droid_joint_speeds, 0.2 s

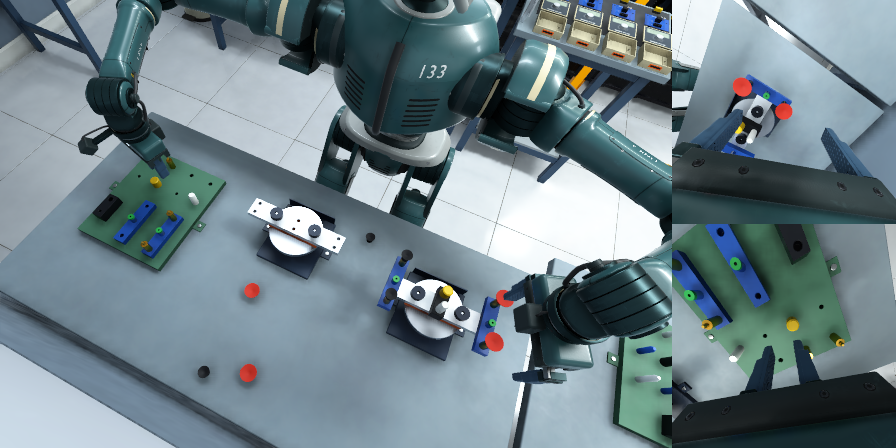R joints 69 88 -75 114 -94 85 40, 356 -430 83, 0 -1 -100, -25 -97 1, 27. L joints 93 70 -76 108 -83 107 -31, 407 346 216, -1 1 -100, 94 33 -1, 110. Torso joints 402. Base. Camera 629 108 757, -44 -15 -89, -43 90 6

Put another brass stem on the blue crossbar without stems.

[-0.17, 0.56, -0.09, 0.30, 0.04, -0.31, -0.23, 0.75, 0.00, 0.00, 0.00, 0.00, 0.00, 0.00, 0.00, 0.00, 0.000, 0.000, 0.000, 0.00]
